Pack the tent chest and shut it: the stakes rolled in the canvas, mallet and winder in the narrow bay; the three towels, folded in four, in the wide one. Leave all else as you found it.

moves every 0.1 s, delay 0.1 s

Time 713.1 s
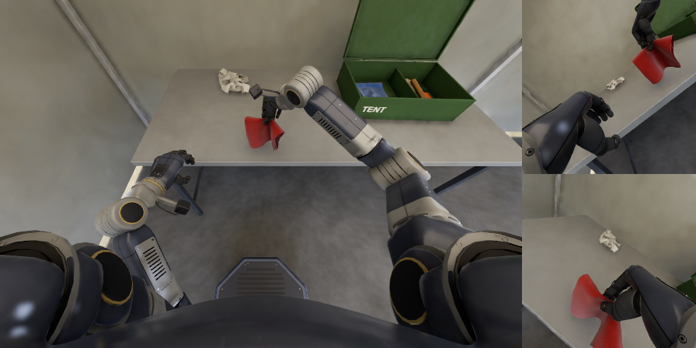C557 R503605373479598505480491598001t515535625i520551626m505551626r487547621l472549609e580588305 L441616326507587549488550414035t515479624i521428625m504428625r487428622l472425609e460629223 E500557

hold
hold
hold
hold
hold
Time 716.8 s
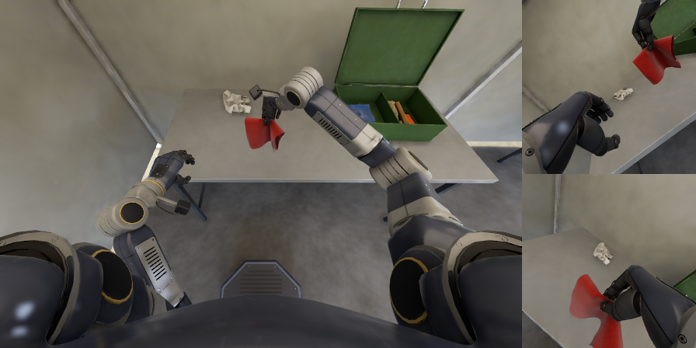C557 R503605374479598505480491598001t515535625i520551626m505551626r487547621l472549609e583587307 L441616326508587549488550414035t515479624i521428625m504428625r487428622l472425609e462629224 E500557

B521472506
B525466508
B529461509
B532457510
B535453511
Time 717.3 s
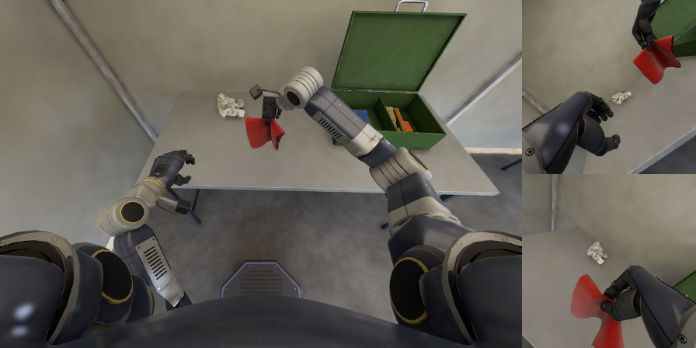C557 R503605374479598505480491598001t515535625i520551626m505551626r487547621l472549609e581587305 L441616326507587549488550414035t515479624i521428625m504428625r487428622l472425609e460629223 E500557

B538450512
B540447512
B541445512
B542444513
B542443513
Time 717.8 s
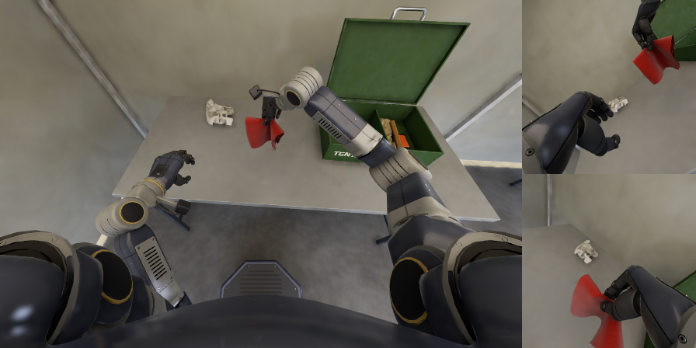C557 R503605373479598505480491598001t515535625i520551626m505551626r487547621l472549609e581587305 L441616326507587549488550414035t515479624i521428625m504428625r487428622l472425609e460629223 E500557

B542444513
B541445513
B539447512
B537450511
B535454511
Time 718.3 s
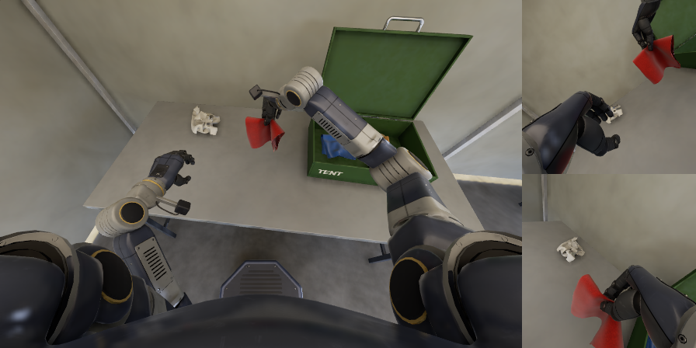C557 R503605373479598505480491598001t515535625i520551626m505551626r487547621l472549609e583587307 L441616326507587549488550414035t515479624i521428625m504428625r487428622l472425609e462629224 E500557

B532457510
B528462509
B524467507
B520473506
B516479505
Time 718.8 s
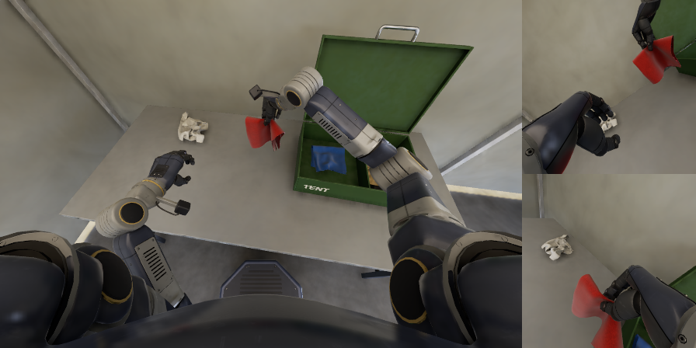C557 R503605373479598505480491598001t515535625i520551626m505551626r487547621l472549609e581587305 L441616325507587549488550414035t515479624i521428625m504428625r487428622l472425609e461629223 E500557

B511486503
B506492502
hold
hold
hold
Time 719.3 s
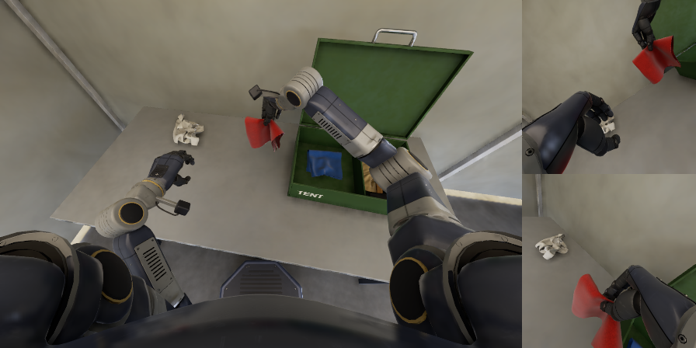C557 R502605373479598505480491598001t515535625i520551626m505551626r487547621l472549609e580587304 L441616325507587549488550414035t515479624i521428625m504428625r487428622l472425609e460629222 E500557

hold
hold
hold
hold
hold
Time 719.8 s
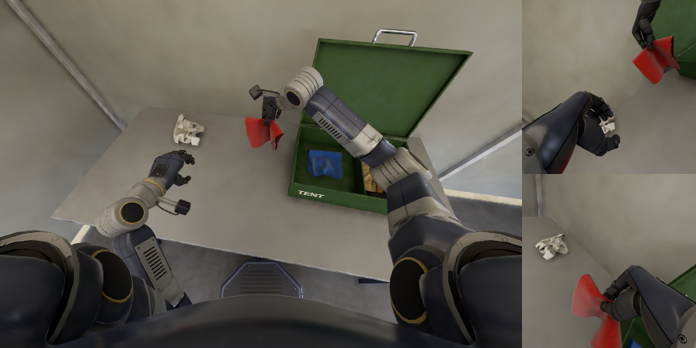C557 R503605373479598505480491598001t515535625i520551626m505551626r487547621l472549609e581587305 L441616326507587549488550414035t515479624i521428625m504428625r487428622l472425609e460629222 E500557

hold
hold
hold
hold
hold
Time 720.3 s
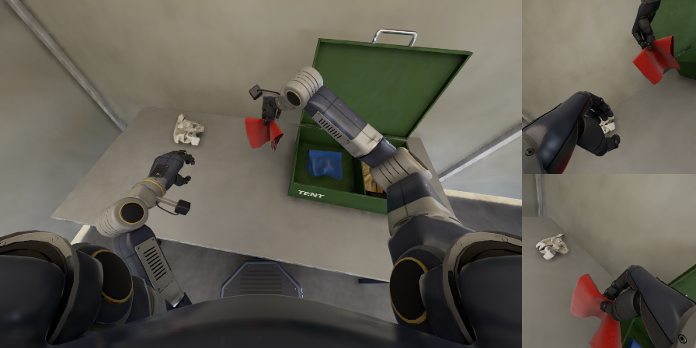C557 R503605373479598505480491598001t515535625i520551626m505551626r487547621l472549609e581587305 L441616326507587549488550414035t515479624i521428625m504428625r487428622l472425609e460629223 E500557

hold
hold
hold
hold
hold
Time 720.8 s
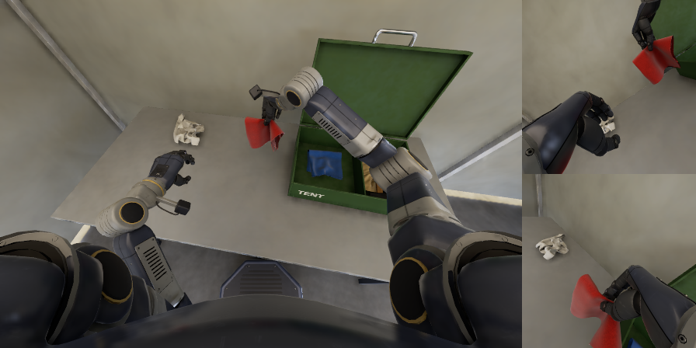C557 R503605373479598505480491598001t515535625i520551626m505551626r487547621l472549609e581587305 L441616326507587549488550414035t515479624i521428625m504428625r487428622l472425609e460629223 E500557

hold
hold
hold
hold
hold
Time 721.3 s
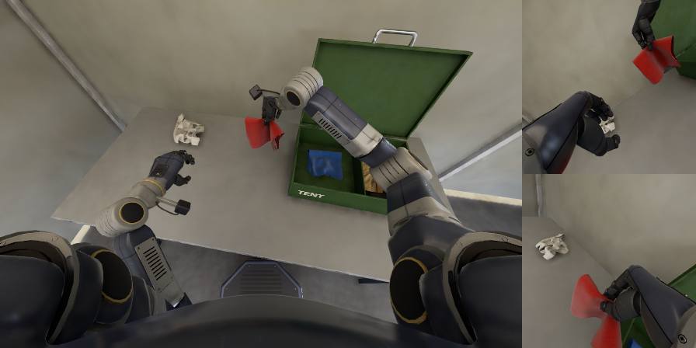C557 R503605373479598505480491598001t515535625i520551626m505551626r487547621l472549609e581587305 L441616326507587549488550414035t515479624i521428625m504428625r487428622l472425609e460629223 E500557

hold
hold
hold
hold
hold
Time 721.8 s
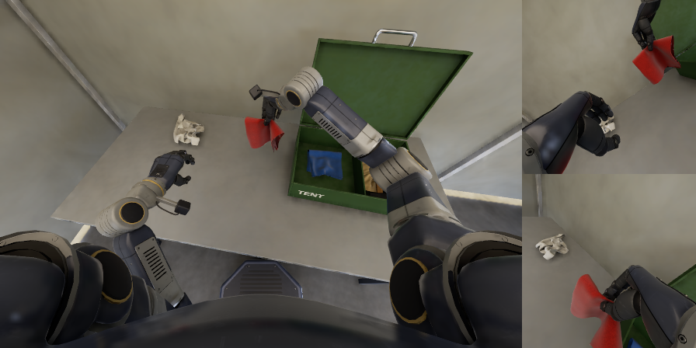C557 R503605373479598505480491598001t515535625i520551626m505551626r487547621l472549609e581587305 L441616326507587549488550414035t515479624i521428625m504428625r487428622l472425609e460629223 E500557

hold
hold
hold
hold
R501499499
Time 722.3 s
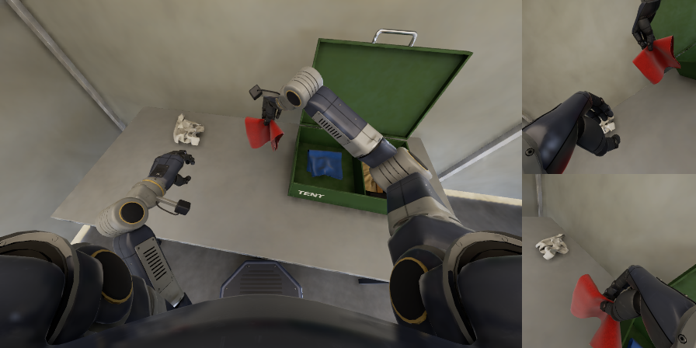C557 R503605373479598505480491598001t515535625i520551626m505551626r487547621l472549609e581587305 L441616326507587549488550414035t515479624i521428625m504428625r487428622l472425609e460629223 E500557

R508499497500501500500
R517498496500502500500
R524498495500503500500
R528498494500504500500
R531498493500504500500
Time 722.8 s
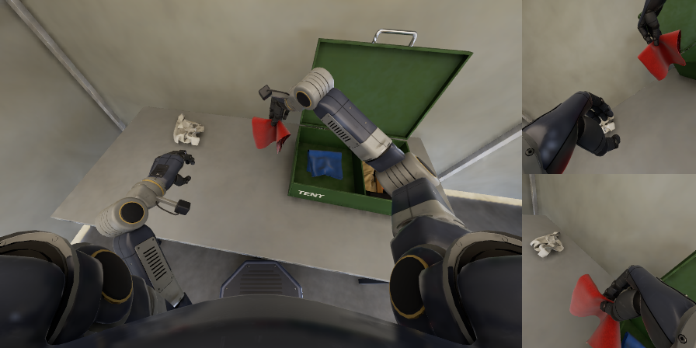C557 R512605372479598506484491598001t515535625i520551626m505551626r487547621l472549609e586589301 L441616326507587549488550414035t515479624i521428625m504428625r487428622l472425609e460629223 E500557

R534498492499504500500e520503485
R536498492499504500500e522502483
R538498492500504500500e520503482
R539498491499504500500
R539498491499504499500
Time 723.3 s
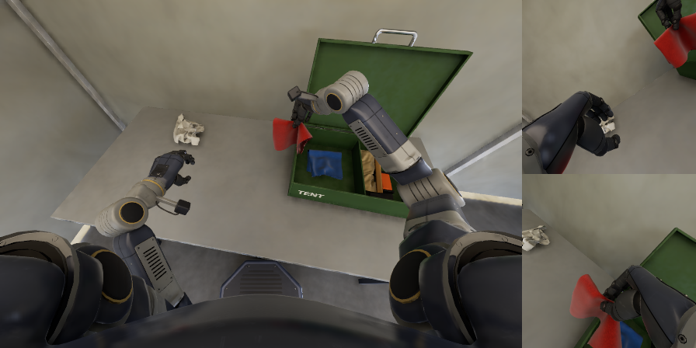C557 R532604368479598507492491599001t515535625i520551626m505551626r487547621l472549609e598592291 L441616326507587549488550414035t515479624i521428625m504428625r487428622l472425609e460629223 E500557

R538499492499503499500
R537498492499502500500
R535498492e515502480
R533500492499501500500e514501481
R533501492e511502481
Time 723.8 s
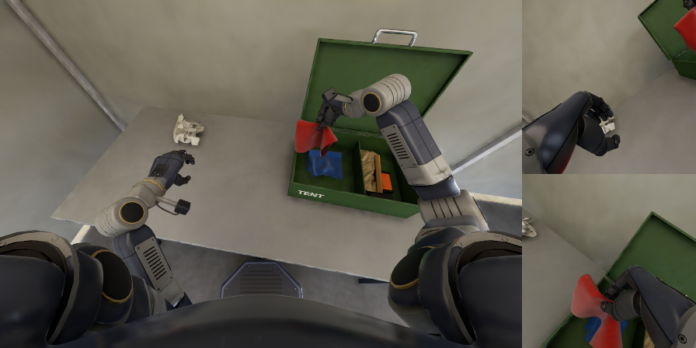C557 R553604364480598506496493600001t515535625i520551626m505551626r487547621l472549609e605594280 L441616326507587549488550414035t515479624i521428625m504428625r487428622l472425609e460629223 E500557

R534503492499501500500e509504480
R535506491e508505479
R535509490498500500500
R533511490
R529513491498500500500
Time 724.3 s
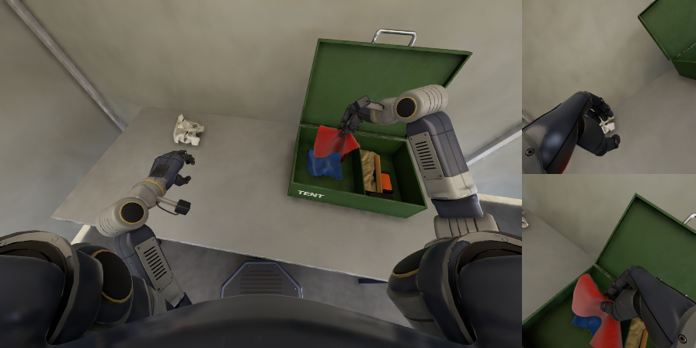C557 R572608360479598504497495600001t515535625i520551626m505551626r487547621l472549609e609598268 L441616326507587549488550414035t515479624i521428625m504428625r487428622l472425609e460629223 E500557

R522514492498500500500
R515515494498500500500
R508517496497500500500
R503519497497500500500e498505495
R501522498497500500500e497506495
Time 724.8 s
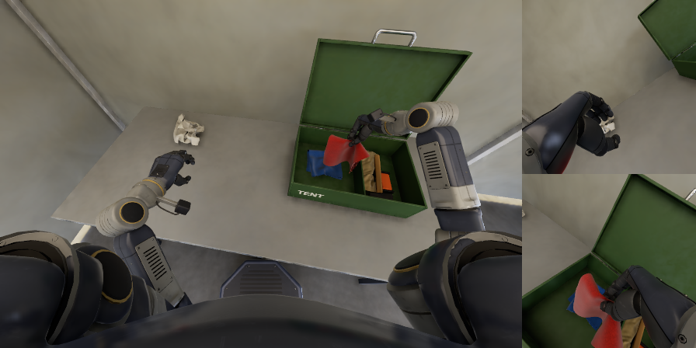C557 R579618357479598500497500600001t515535625i520551626m505551626r487547621l472549609e609602263 L441616326507587549488550414035t515479624i521428625m504428625r487428622l472425609e460629223 E500557

R501526498497500500500e495508496
R500528498497500500500e494509496
R500527499497500501500e494509497
R500525499497500501500e495507499
R499522499497500500500
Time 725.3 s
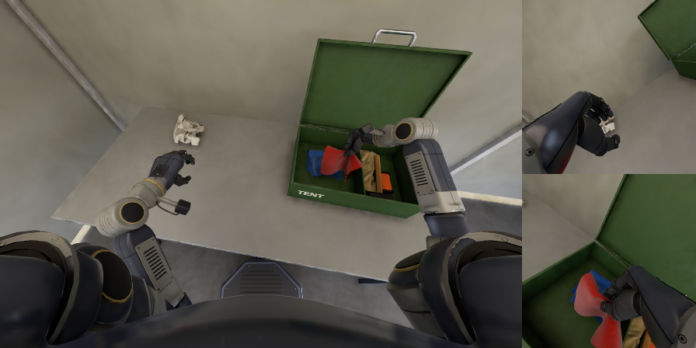C557 R580631357478597494496505600001t515535625i520551626m505551626r487547621l472549609e606605261 L441616326507587549488550414035t515479624i521428625m504428625r487428622l472425609e460629223 E500557

R499518500497500500500
R499514502497500500500
R499512505496500500500
R499510508496500501500
R498509511497500501500
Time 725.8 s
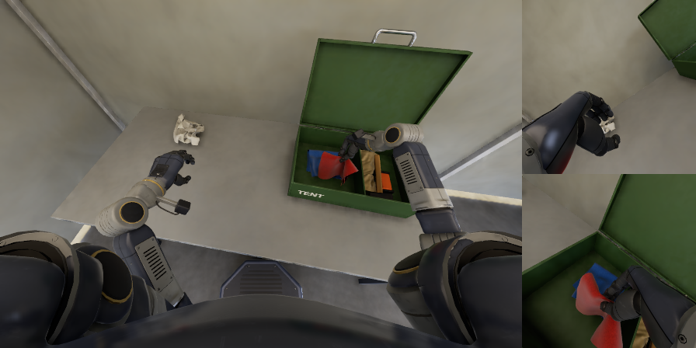C557 R580641359477596487496513599001t515535625i520551626m505551626r487547621l472549609e605606264 L441616326507587549488550414035t515479624i521428625m504428625r487428622l472425609e460629223 E500557

R497508512497501500500
R497507513497501500500
R497507513497500500500
R498508512498500500500
R498509511499500500500
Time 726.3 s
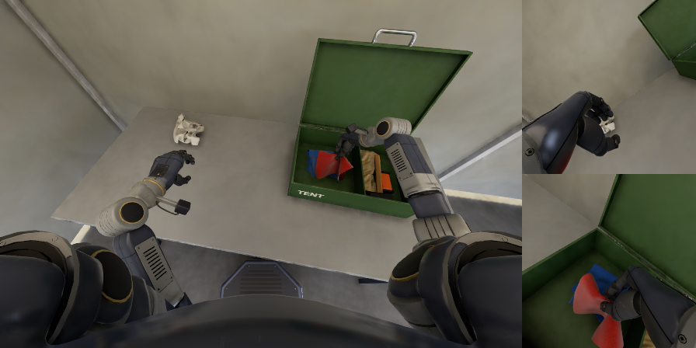C557 R579645365476595482496518598001t515535625i520551626m505551626r487547621l472549609e603604272 L441616326507587549488550414035t515479624i521428625m504428625r487428622l472425609e460629223 E500557

R498508510499500500500
R498508511499500500500
R498508511
R498508511499500500500
R498508511
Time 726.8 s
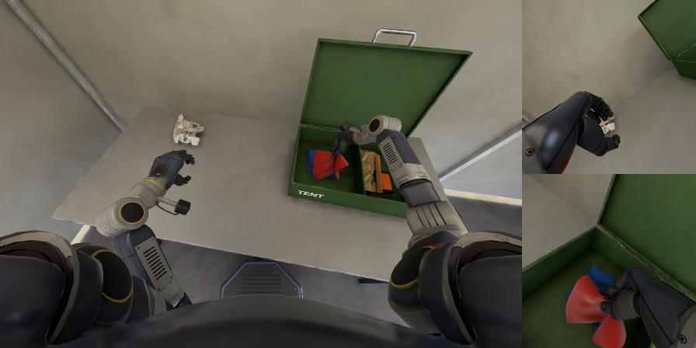C557 R578651372475595479496521598001t515535625i520551626m505551626r487547621l472549609e600601280 L441616326507587549488550414035t515479624i521428625m504428625r487428622l472425609e460629223 E500557

R498508511
R499508510
R499508509500500500500
R499508509
R500508508
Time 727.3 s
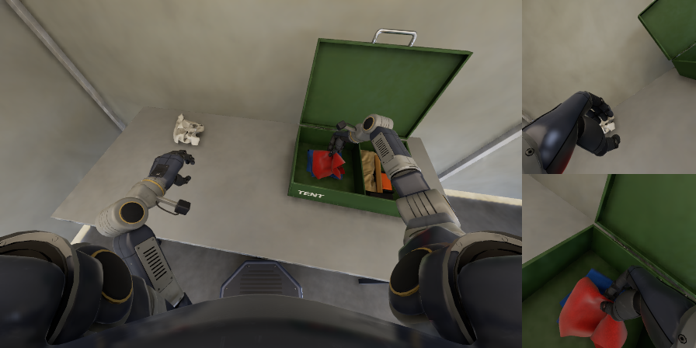C557 R577655378475594478496521598001t515535625i520551626m505551626r487547621l472549609e597600285 L441616326507587549488550414035t515479624i521428625m504428625r487428622l472425609e460629223 E500557

R500508508
R500508508502501499500
R500509507
R501509507502500499500
R500507507503500500500
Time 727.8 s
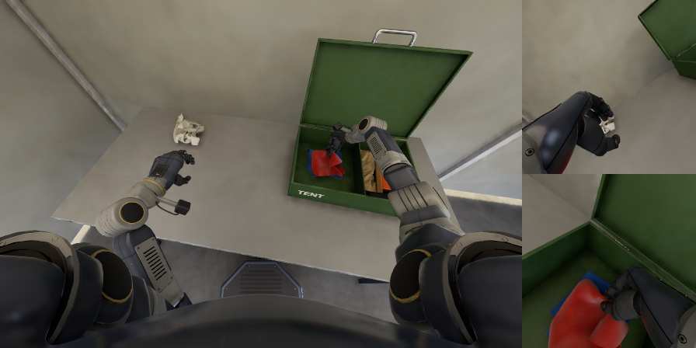C557 R578661383476595480496520598001t515535625i520551626m505551626r487547621l472549609e592599290 L441616326507587549488550414035t515479624i521428625m504428625r487428622l472425609e460629223 E500557

R500506506
R499506504502500499500
R500504502
R500502500501500500500
hold
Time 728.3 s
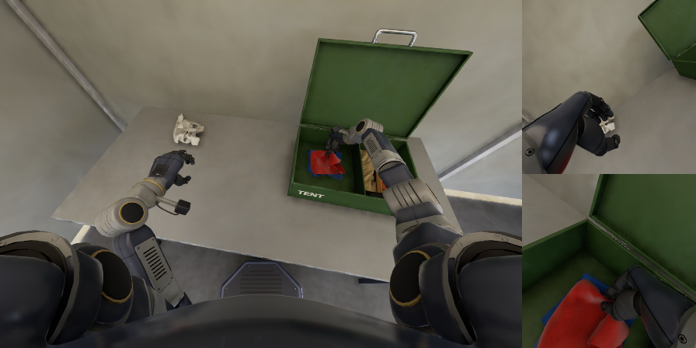C557 R578664385476596483497517599001t515535625i520551626m505551626r487547621l472549609e590599291 L441616326507587549488550414035t515479624i521428625m504428625r487428622l472425609e460629223 E500557

hold
hold
hold
R498498499
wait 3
R499500500501497499500
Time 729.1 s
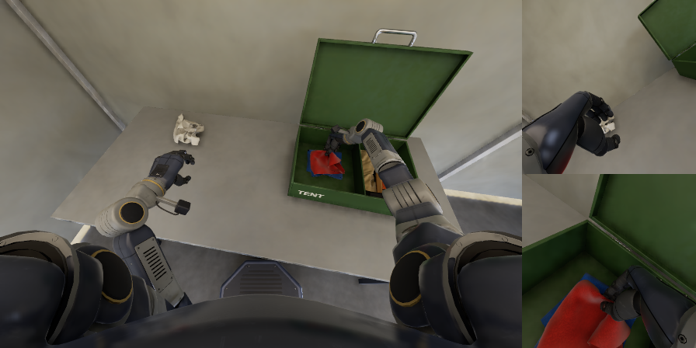C557 R578664386476596483497516599001t515535625i520551626m505551626r487547621l472549609e590599291 L441616326507587549488550414035t515479624i521428625m504428625r487428622l472425609e460629223 E500557

R499501501501494498500
R499502502502492497500
R500502502503490497500
R500503502503489497500
R499503503502490497500
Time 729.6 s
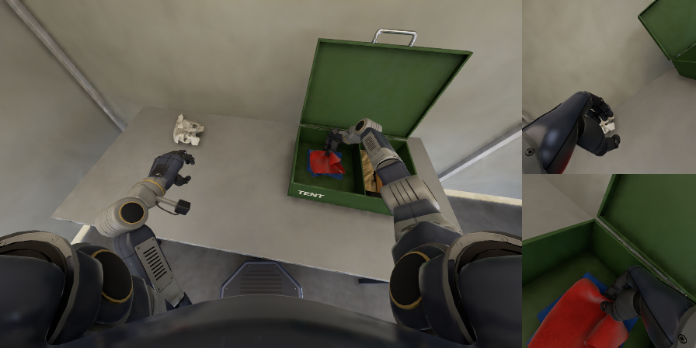C557 R578665387482597484483513598001t515535625i520551626m505551626r487547621l472549609e587598294 L441616326507587549488550414035t515479624i521428625m504428625r487428622l472425609e460629223 E500557

R499502502502492498500
R499501501502494498500
hold
R499499499501499500500
R500499499
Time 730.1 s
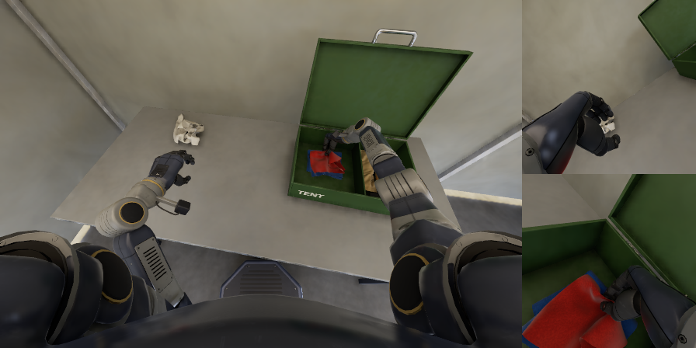C557 R578667388487598485473511596001t515535625i520551626m505551626r487547621l472549609e585597297 L441616326507587549488550414035t515479624i521428625m504428625r487428622l472425609e460629223 E500557

R500499499500500500500
hold
hold
hold
R499499499
R499499500t501520493i500490496m500495498r500501501l500501500
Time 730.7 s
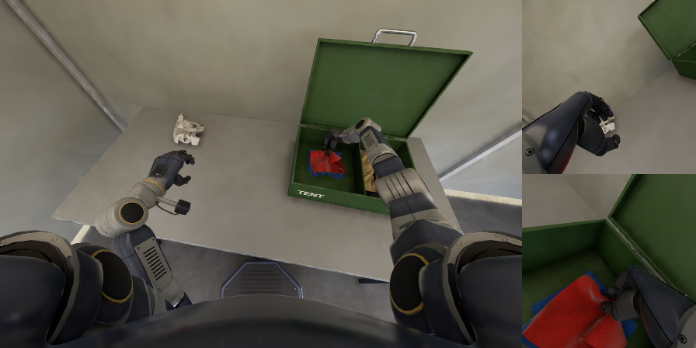C557 R578667388487598485473511596001t515535625i520551626m505551626r487547621l472549609e585596297 L441616326507587549488550414035t515479624i521428625m504428625r487428622l472425609e460629223 E500557

R499498501t500510497i501501500m499501499r500506501l499506500
R499498501t500503499i501507501m499504500r500508500l500509501
R499499501t500497499i501511500m500509499r500509499l500512500
R498498501t499499500i500505499m500505500r500506500l501505500
R498498501t499493500i500507498m500508500r500508500l500506500
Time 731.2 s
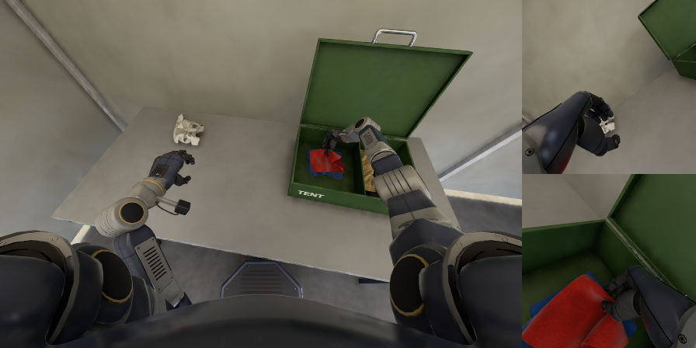C557 R578667389487598485473511595009t515535624i521560626m504558625r487557621l472560609e584595299 L441616326507587549488550414035t515479624i521428625m504428625r487428622l472425609e460629223 E500557

R499498501t500496500i500502499m500504500l500504500
R499498502t500494500i500505500m500506500r500507500l500507500
R498498502
R498498501t500495500i500505500m500505500r500505500l500506500
R499497501
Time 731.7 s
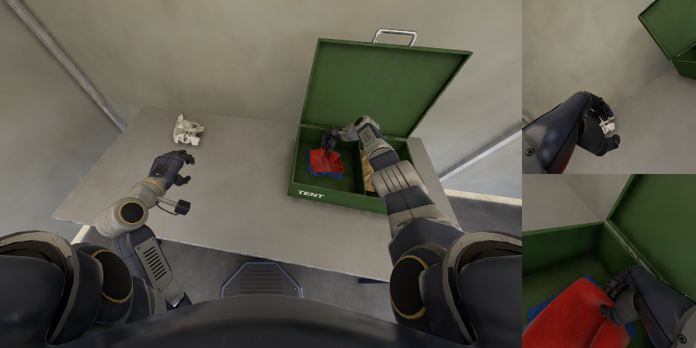C557 R577666391487598485473511596022t515529624i521565625m504566625r487566621l472568609e582593301 L441616326507587549488550414035t515479624i521428625m504428625r487428622l472425609e460629223 E500557

R499496500t500496500i500503500m500503500r501503500l500503500
R499494500i500502500m500502500r500503500l500502500
R499489499r500504500
R499483499
R499479498r500504501e513496495
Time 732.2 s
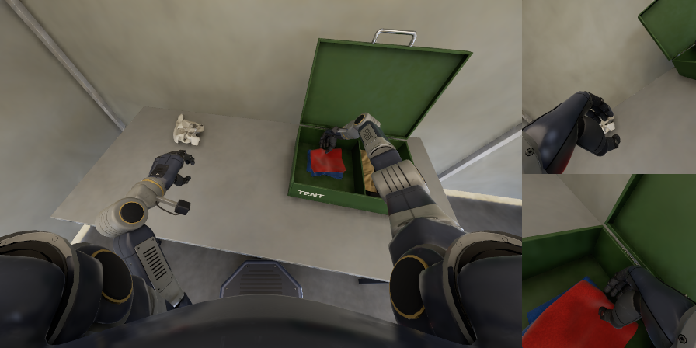C557 R577662391487598485473511596029t515525624i521569625m504569625r488568621l472571609e584593300 L441616326507587549488550414035t515479624i521428625m504428625r487428622l472425609e460629223 E500557

R499476498r500504501
R499477496
R498480493
R498481490r500499500
R498481488
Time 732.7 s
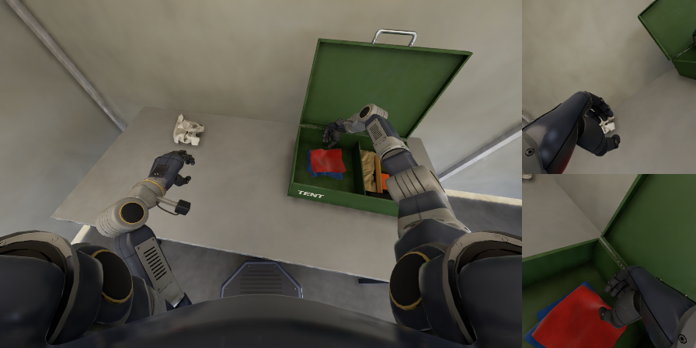C557 R577651389487598485473511596029t515525624i521569625m504569625r488571622l472571609e591593295 L441616326507587549488550414035t515479624i521428625m504428625r487428622l472425609e460629222 E500557

R498484489
R497488491
R498493494
hold
hold
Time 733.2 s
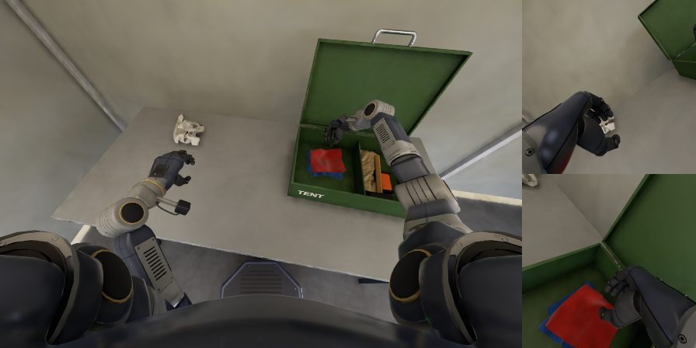C557 R576646386487598485473511596029t515525624i521569625m504569625r488570622l472571609e595594292 L441616326507587549488550414035t515479624i521428625m504428625r487428622l472425609e460629222 E500557

hold
R496492497501500500500t500499500i500501500m500501500l500501500 L503502505499501500500r500499500
R494485495503500499500t500498500i500502500m500502500r500501500l500502500 L507504512498501500500t500501500i500499500m500499500
R491481494504500499500 L510506518497501501500
R489479494504499499500t500498500i500502500m500502500r500502500l500502500e509498493 L511507521497502501500i500499500m500499500l500499500
R487477494505499498500e508498494 L513508524497503500500
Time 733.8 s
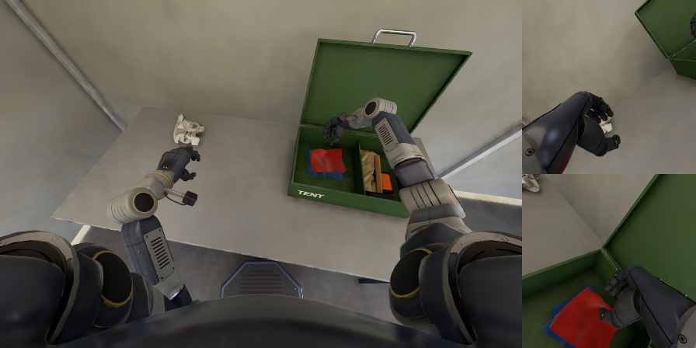C557 R573640384488599489473507596032t515523624i521570625m504571625r488571622l472573609e597595289 L444619332507589546486546412037t515479624i521427625m504427625r487427622l472425609e456631226 E500557

R486476494505500498500t500498500i500502500r500502500l500502500e506500494 L514509526496502501500t500501500i500499500m500499500r500499500l500499500
R484478493505500499500m500501500e504501495 L515509527496502501500
R483480494505500499500m500502500 L515509527496503501500i500499500l500499500
R482485494505500499500 L515508526496503501500
R481489494505500499500t501498500i500501500r500501500l500501500 L514508525496502501500t500501500i500499500m500499500r500499500l500499500
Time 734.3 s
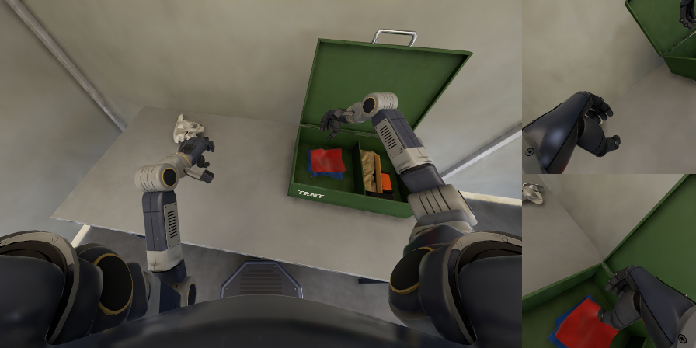C557 R564628381491600500472498596037t514521624i521573625m504573625r488573622l472575609e601595285 L453624348508592537480538410039t514480624i521426625m504426625r487426622l472424609e443633244 E500557

R480494495505499499500 L514508524496502501500
R478499496505499499500i500502500m500501500r500502500l500502500 L513508523497502501500l500499500
R474503497505500499500t500499500 L513508524497502501500t501501500
R471504497505500499500t500499500m500501500e493507502 L514508525496502501500i500499500m500499500r500499500l500499500
R468506497504499500500e492506503 L514508526496502501500
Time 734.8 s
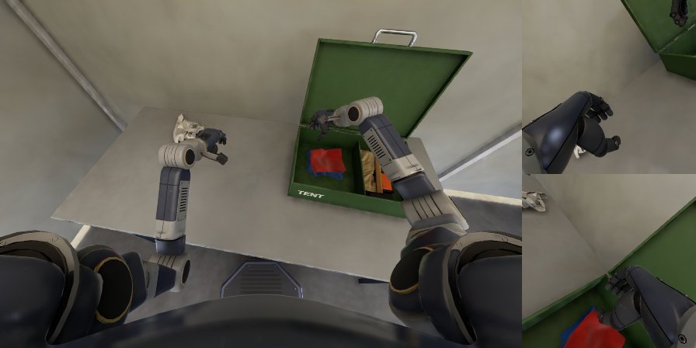C557 R552628380493599509472489595040t515519624i521575625m504574625r488575622l472577609e598599284 L461629362507595529476530408041t515481624i521425625m504425625r487425622l472423609e438630259 E500557

R466507498504499500500t500499500i500501500m500501500r500501500l500501500e489508504 L514509525497503501500t500501500l500499500
R466508498505499499500t500499500e487509505 L514508524497503501500
R467508498505499499500t500499500m500501500e487508505 L513507522497502501500t500501500m500499500r500499500
R469508498504499500500t500499500 L511506520497501500500
R472508499503499500500 L510506518498501500500
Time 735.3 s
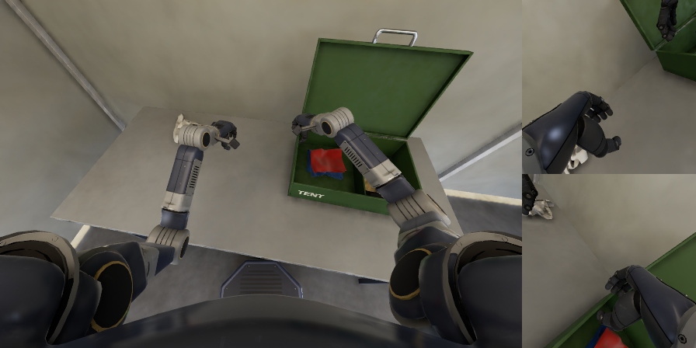C557 R534633380494598517470482594042t515518624i521576625m504576625r488576622l472578609e592604285 L468634375507597522472523407043t515482624i521424625m504424625r487424622l472422609e436625273 E500557

R476508499503500500500 L508504514499502501500
R481506499 L506503510499501501500
R490503498501499500500 L504501505
R498500499 L501500501500500500500
hold
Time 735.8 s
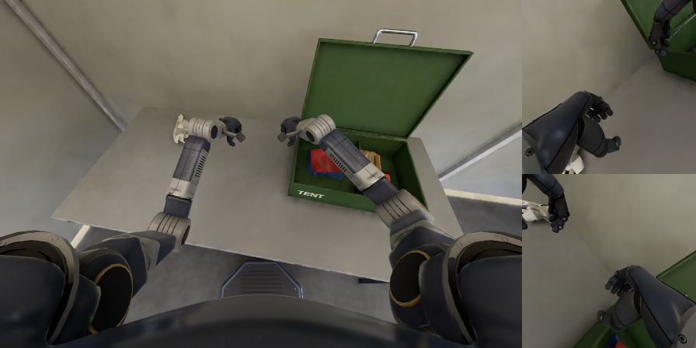C557 R526635380494598520469479593043t515518624i521576625m504576625r488576622l472578609e588606286 L472636380506598520470521407043t515482624i521424625m504424625r487423622l472422609e436622278 E500557

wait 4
R500500499
hold
hold
R500499499
hold
B500502500
B501507499
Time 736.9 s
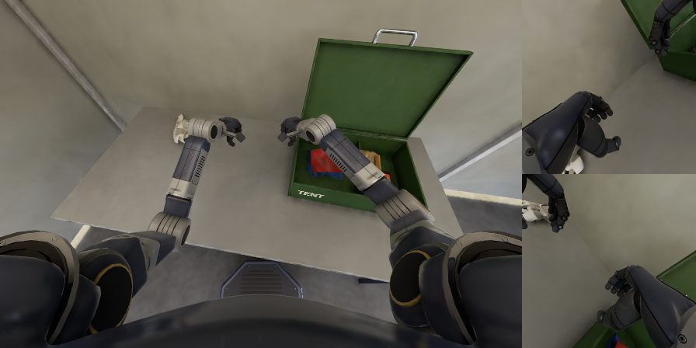C557 R526636380494598520469479593043t515518624i521576625m504576625r488576622l472578609e588606286 L471636380506598520470521407043t515482624i521424625m504424625r487423622l472422609e436622278 E500557

B501515497
B502523495
B502531494
B503539493
B504545492
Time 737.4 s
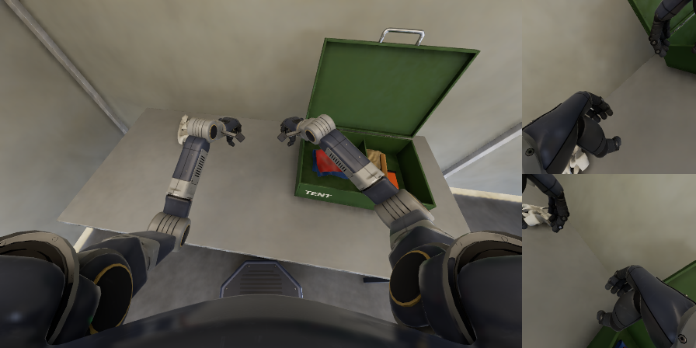C557 R526636380493598520469479593043t515518624i521576625m504576625r488576622l472578609e587606287 L471636380506598520470521407043t515482624i521424625m504424625r487423622l472422609e435622278 E500557

B505551491
B505556490
L499499499 B505560489
B506564488
B506567488
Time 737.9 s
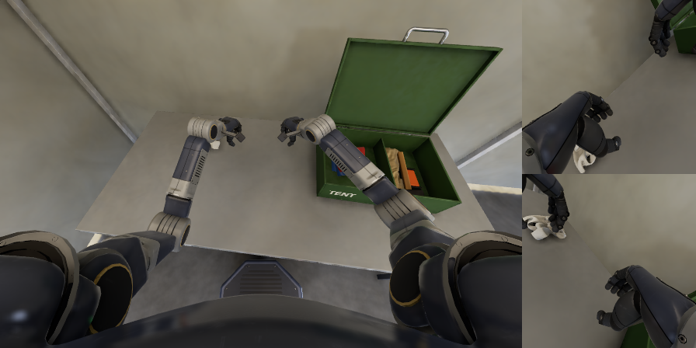C557 R526636380494598520469479593043t515518624i521576625m504576625r488576622l472578609e591606287 L471636380506598520470521407043t515482624i521424625m504424625r487423622l472422609e439622278 E500557

B506569487
B506569487
B506570487
B506569487
B506567488
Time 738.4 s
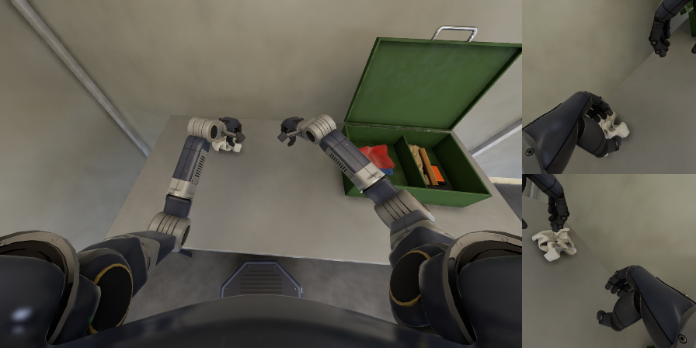C557 R526636380494598520469479593043t515518624i521576625m504576625r488576622l472578609e591606287 L471636380506598520470521407043t515482624i521424625m504424625r487423622l472422609e440622278 E500557

B506564488
B506561489
B505556490
B504551491
B504545491
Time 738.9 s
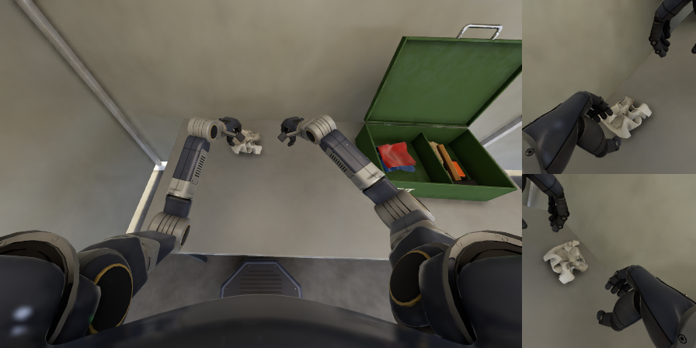C557 R527636380494598520469480593043t515518624i521576625m504576625r488576622l472578609e589606286 L472636380506598520470521407043t515482624i521424625m504424625r487423622l472422609e437622278 E500557

B504539493
B503531494
B502524495
B501516497
B500508499
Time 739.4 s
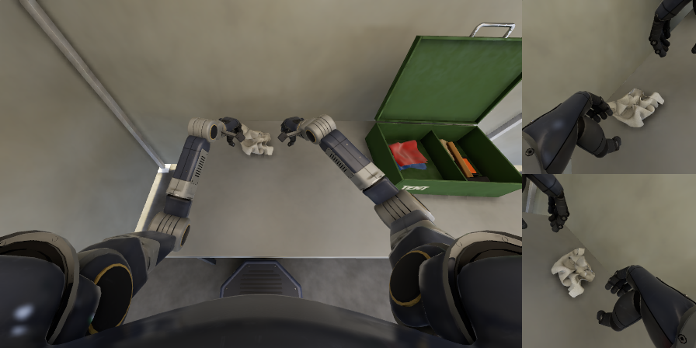C557 R527636380494598520469480593043t515518624i521576625m504576625r488576622l472578609e589606286 L472636380506598520470521407043t515482624i521424625m504424625r487423622l472422609e437622278 E500557

hold
hold
hold
hold
hold
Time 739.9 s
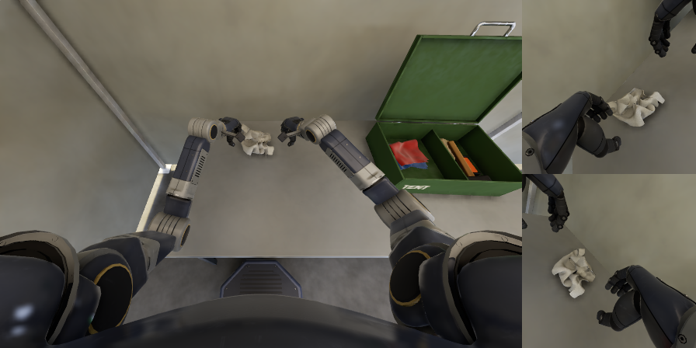C557 R526636380494598520469479593043t515518624i521576625m504576625r488576622l472578609e587606286 L471636380506598520470521407043t515482624i521424625m504424625r487423622l472422609e436622278 E500557

hold
hold
hold
hold
L500499499
